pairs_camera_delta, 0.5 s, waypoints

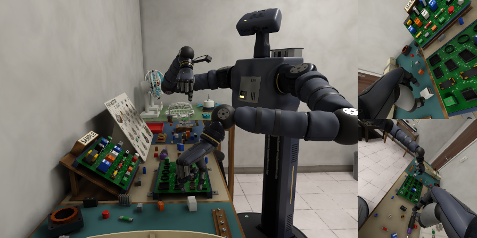R 48 -91 1062, 3 98 21, -9 22 -97, 0, tips 15 37 123, 19 48 125, 6 44 68, -10 41 60, -21 40 55. L 36 195 689, 7 100 3, 99 -7 15, 16, tips 15 -25 125, 16 -69 126, 6 -43 74, -10 -40 66, -22 -39 59. Base. Camera 401, -3 -98 -21

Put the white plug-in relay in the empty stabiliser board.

R: position x=+0 y=+0 z=+0 thumb thumb_x=+0 thumb_y=+3 thumb_z=-1 index index_x=-1 index_y=+1 index_z=+0 middle middle_x=+0 middle_y=+0 middle_z=+0 ring ring_x=+0 ring_y=+0 ring_z=+0 little little_x=+0 little_y=+0 little_z=+1 | L: position x=-1 y=+5 z=+13 rotation rx=-20.2 ry=+1.2 rz=-3.1 grip=+1 thumb thumb_x=+0 thumb_y=+0 thumb_z=+0 index index_x=+0 index_y=-1 index_z=+0 middle middle_x=+0 middle_y=+0 middle_z=+0 ring ring_x=+0 ring_y=+0 ring_z=+0 little little_x=+0 little_y=+0 little_z=+0 | base forward=+0 left=+0 turn_left=+0.0
